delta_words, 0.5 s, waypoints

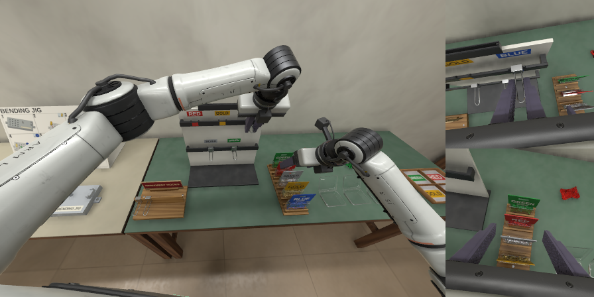R 278 441 358, -3 86 50, 100 0 5, 93. L 101 322 429, -4 89 46, 100 2 5, 17. Base. Head 7 45. Camera 1352, 0 70 71, 100 0 0

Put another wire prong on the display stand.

L up 7 near 6 open 11 B500500500
